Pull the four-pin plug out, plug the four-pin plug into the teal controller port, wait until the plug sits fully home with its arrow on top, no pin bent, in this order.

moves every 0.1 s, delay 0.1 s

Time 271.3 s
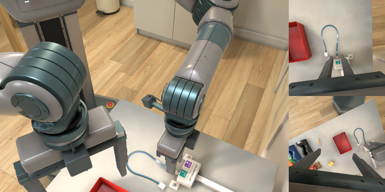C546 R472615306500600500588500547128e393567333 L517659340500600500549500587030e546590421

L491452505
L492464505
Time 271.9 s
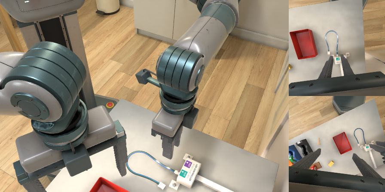C546 R472615306500600500588500547128e393567333 L514643342500600500549500587030e548581420

hold
hold
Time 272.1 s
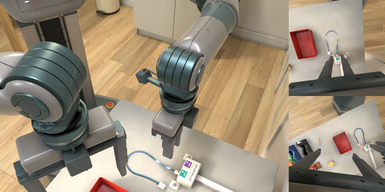C546 R472615306500600500588500547128e393567333 L514643342500600500549500587030e548581420

hold
hold
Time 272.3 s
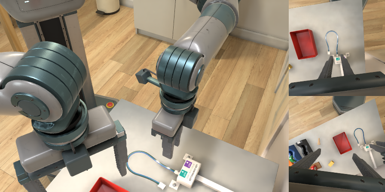C546 R472615306500600500588500547128e393567333 L514643342500600500549500587030e548581420

hold
hold
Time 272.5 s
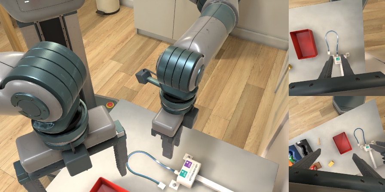C546 R472615306500600500588500547128e393567333 L514643342500600500549500587030e548581420

hold
hold
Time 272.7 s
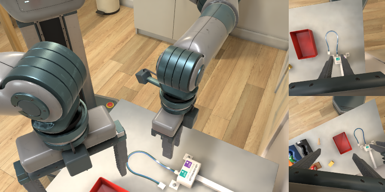C546 R472615306500600500588500547128e393567333 L514643342500600500549500587030e548581420

hold
hold
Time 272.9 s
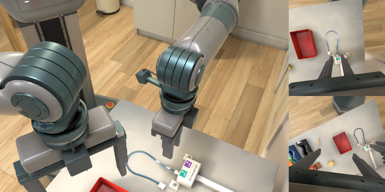C546 R472615306500600500588500547128e393567333 L514643342500600500549500587030e548581420

hold
hold
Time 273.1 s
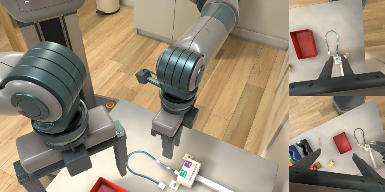C546 R472615306500600500588500547128e393567333 L514643342500600500549500587030e548581420

hold
hold
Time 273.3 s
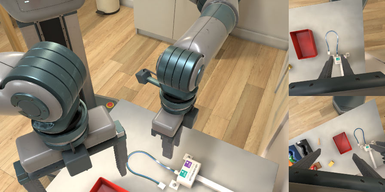C546 R472615306500600500588500547128e393567333 L514643342500600500549500587030e548581420

done
